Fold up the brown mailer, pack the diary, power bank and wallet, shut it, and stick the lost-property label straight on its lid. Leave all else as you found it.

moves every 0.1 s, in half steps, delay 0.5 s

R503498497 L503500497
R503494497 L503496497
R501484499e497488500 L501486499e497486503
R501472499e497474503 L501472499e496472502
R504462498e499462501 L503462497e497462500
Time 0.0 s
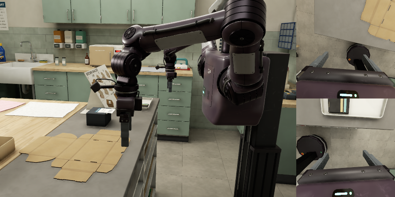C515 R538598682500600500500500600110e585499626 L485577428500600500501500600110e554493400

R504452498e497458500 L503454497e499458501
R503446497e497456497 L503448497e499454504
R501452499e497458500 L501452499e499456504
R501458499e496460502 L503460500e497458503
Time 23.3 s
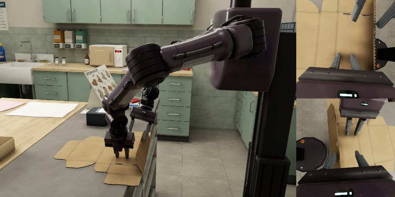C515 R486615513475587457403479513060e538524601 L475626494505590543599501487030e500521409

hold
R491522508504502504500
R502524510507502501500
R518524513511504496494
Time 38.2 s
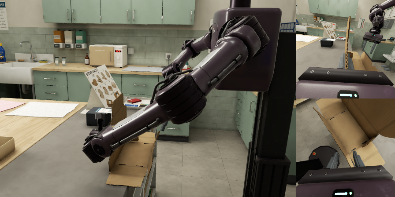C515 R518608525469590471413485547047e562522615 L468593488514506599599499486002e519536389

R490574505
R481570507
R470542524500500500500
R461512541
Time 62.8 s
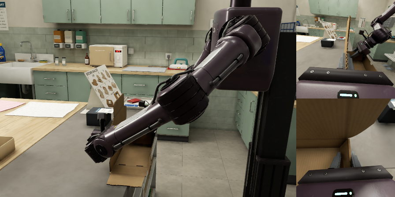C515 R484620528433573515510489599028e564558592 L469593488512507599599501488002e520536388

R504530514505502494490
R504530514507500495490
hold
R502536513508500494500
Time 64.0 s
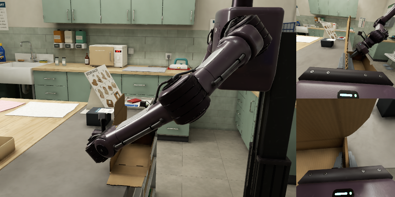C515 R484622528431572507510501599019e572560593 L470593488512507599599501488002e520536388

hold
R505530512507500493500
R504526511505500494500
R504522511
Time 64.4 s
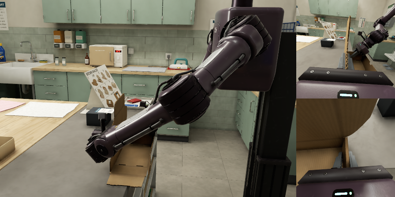C515 R484622528431572507510500599018e572560593 L470593488512507599599501488002e520536388

R505520510502500494500
R503518508
R503518508
R503518508504500496490
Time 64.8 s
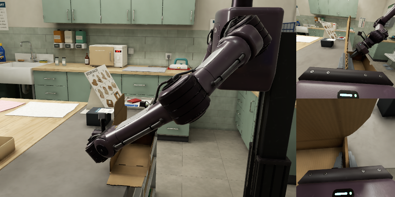C515 R484623528432573507510500599016e572560593 L470593488512507599599501488002e520536388

hold
hold
R503516505503498497494
R503516503503498500495
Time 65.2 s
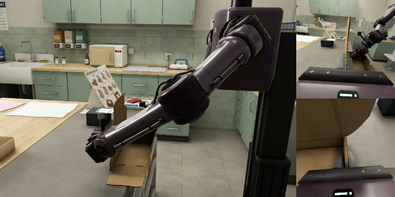C515 R484623529433574507510501599014e572560593 L469593488512507599599501488002e520536388

hold
hold
R500510503501498499500 L503506500
R497506503 L499504501
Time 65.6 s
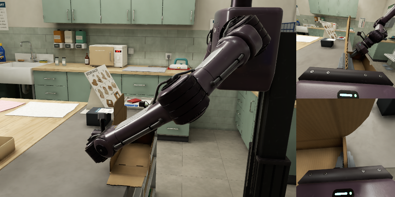C515 R484623529433574507511500599009e572560593 L469593488512507599599501488002e520536388

R488504505 L490504502
R479504506 L482502503
R486504504 L487502502
R497504503 L497502500499502499522
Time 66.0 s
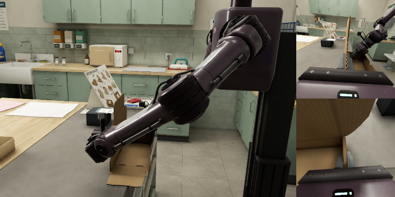C515 R484623529433574508511499599008e572560593 L469593488512507599599500488002e520536388

hold
hold
R503504503501500499500
L500496497
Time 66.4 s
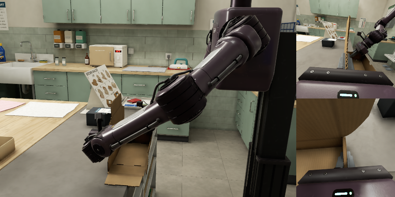C515 R480623530433574508510499599008e572560593 L466593488512507599599500488002e519536389

L498496472
L494494444
L493494430
L493494430
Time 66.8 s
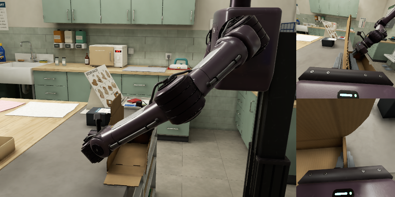C515 R480623530433574508510499599008e572560593 L466593488513507599599499487024e519536389

L492494431
L492496434499500499476
L497508446488494484500
L503522457475488468500
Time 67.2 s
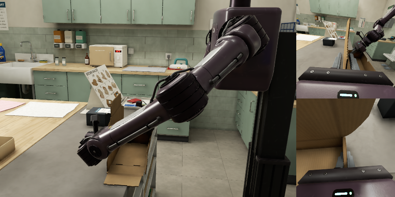C515 R480623530433574508510499599008e572560593 L465592478513508599599499487024e521534386

L505530464472484462500
L501534469471482464500
L495540485472480465500
L492544501474478463500
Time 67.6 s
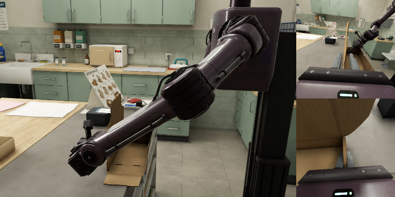C515 R480623530433574508510499599008e572560593 L463593463511511599599493489024e523530382

L490544515475474465500
L487540523477472466500e493504507
L490536529478470467500
L493534529478468470500
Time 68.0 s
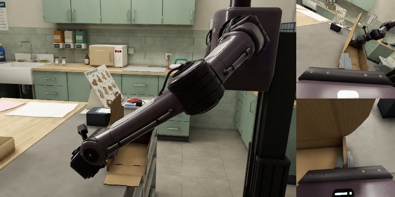C515 R480623530433574508510499599008e572560593 L463600456504529595593464507000e525527378

L499534531480466469500
L501532533483464471500
L502530534483462474500
L506528529486462477500
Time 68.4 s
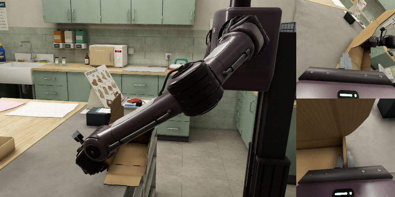C515 R480623530433574508510499599008e572560593 L460610461494546589576444534000e525528379

L525520511492476485500
L543510493
L553506494
L553504510
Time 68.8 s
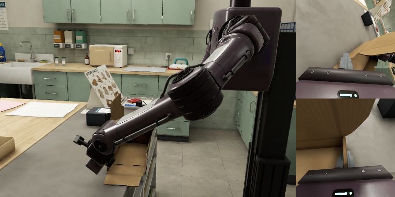C515 R480623530433574508510499599008e572560593 L459618469482562577545436562000e526531380

L550504525
L545504534
L539506543e493508507
L529506549
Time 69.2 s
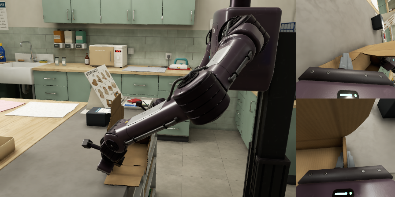C515 R480623530433574507510499600008e572560593 L467621469479564574538436567000e530532377

L510502552
L496498553
L479494548
L471492541
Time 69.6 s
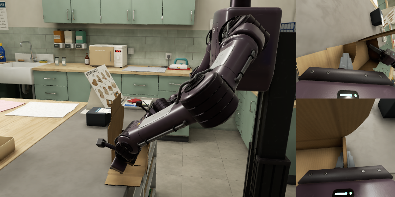C515 R480623530433574507510499600008e572560593 L476622475479564574538435567000e531533377

L482492524
L493496507
hold
hold
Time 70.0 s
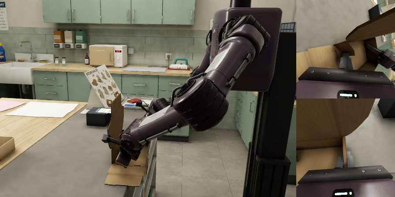C515 R480623530433574507510499599008e572561593 L475622486479564574538435566000e527537382

hold
hold
hold
L500498500
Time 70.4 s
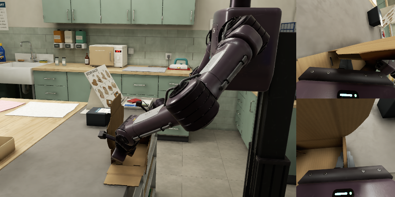C515 R480623530433574508510499599008e572561593 L473621490480564574538435566000e525538384

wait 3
L515472492485514516510
L530444484471528530516
L541438480468532533500
L550446477467536532523
L562468475465538530500
L571488474466538529516e505472486
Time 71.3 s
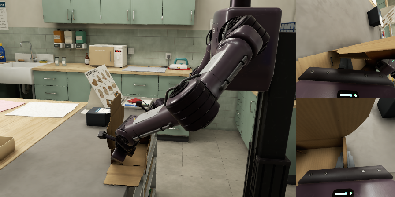C515 R480623530433574508510499599008e572561593 L473621489480565573540437567000e525536383

L578498473468538527500
L576500471468540525508
L578502473466542521500
L576502474466542521508
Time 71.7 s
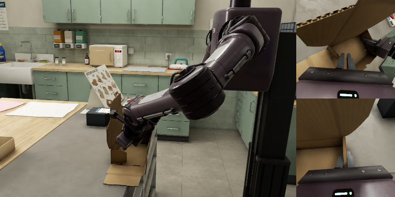C515 R480623530433574508510499599008e572561593 L482608484478577561569468565022e527527377

L576502474467542519500
L576502471466544518508
L575506473465544515500e473512524
L568516475468542512508e469516529
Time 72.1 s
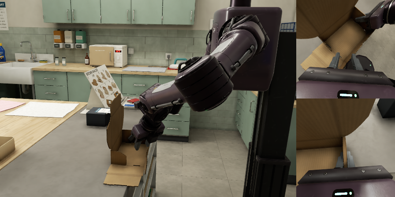C515 R480623530433574508510499599008e572560593 L499608478478586546590499544039e528524375

L539542483478528507500e482524524
L508566494489514504507e494524516
L490574499
L479568497
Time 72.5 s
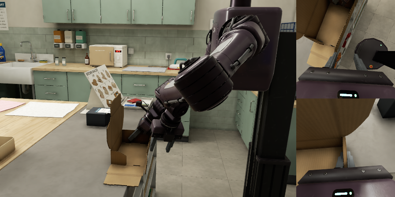C515 R480623530433574508510499599008e572560593 L516609472478593530597520510055e526525377

L466542484500500500500
L456514472
L444502472
L441502480
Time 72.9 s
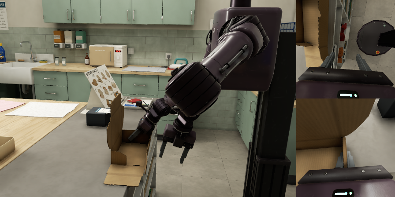C515 R480623530433574508510499599008e572560593 L522619469477595520596525488070e524530381

L443496501500500494500
L452488521498500485500
L464482540497500476500e442500556
L478478552497498470500
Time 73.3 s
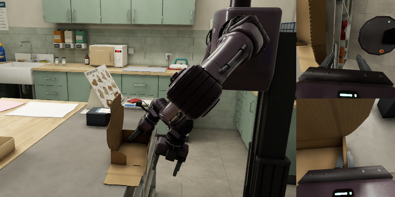C515 R480623530433574508510499599008e572560593 L512627464477595520596525488070e525528379

L492480560497498473500
L507484565496500480500
L515490567
L515492561500500497490
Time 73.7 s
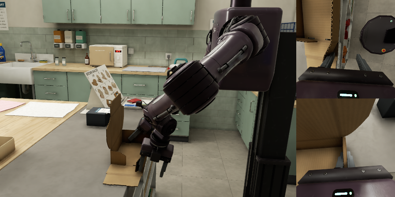C515 R480623530433574508511499599008e572560593 L502626466485597520598517488070e518528385

L507496538
L497498513500500500460
L496498502501500501460
L501498499501500501460
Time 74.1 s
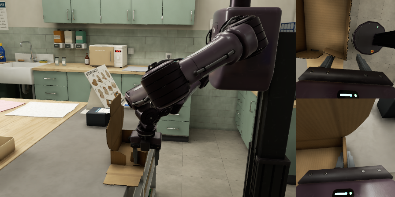C515 R480623530433574508510499599008e572560593 L500623479503599517599500488070e508530399

L503500497500500500471
hold
hold
hold
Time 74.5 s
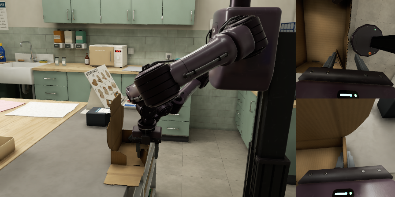C515 R480623530433574508510499599008e572560593 L501622486503599517599499488044e506531404

hold
L506500500498504496507
hold
hold
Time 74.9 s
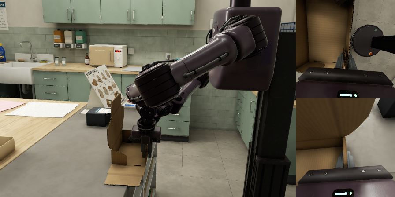C515 R481623530434575507510499599008e572560593 L500622486501598517599501489013e507531403

L506502500500502494500
hold
hold
L501494499
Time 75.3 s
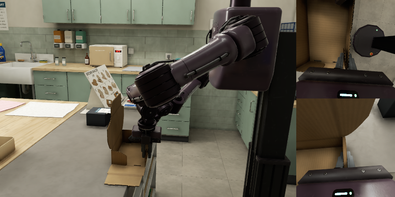C515 R481623530434575507510499599008e572560593 L500622486500598517599502489012e507531403

L501470499
L501444501
L500432500e487466499
L500438500
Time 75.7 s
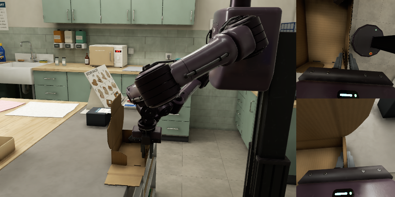C515 R481623530433574507510499600008e572560593 L501622486502598517599500488020e507531403

L500462500
hold
hold
hold
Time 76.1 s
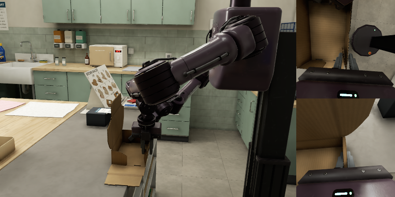C515 R481623530433574507510499600008e572560593 L501614486503598517599499488020e505527402

hold
hold
hold
hold
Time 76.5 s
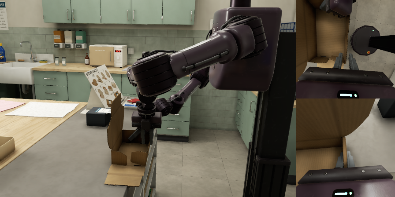C515 R481623530433574507510499599008e572560593 L501607486503598517599499488020e504524402

L505498467510474498480
L509498433520446496500
L509498417522438493500
L511498419522440490500
